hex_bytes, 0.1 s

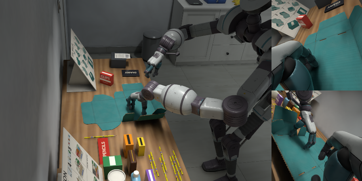R 161 1026 1674, -20 96 -20, -62 -28 -74, 26, tips 24 26 133, 24 92 136, 8 55 93. L 83 1125 1444, -1 100 0, 62 1 -78, 85, tips 21 -3 153, 30 -108 154, 6 -109 154. Base. Camera 1147, 4 56 83, 100 -7 0

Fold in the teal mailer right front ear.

80F7BC8047BC7E5884C8280E82A7F37FF7EC8038007F480A80080080080080080068C8008008007FF7EB8097FE7EF80F800800800
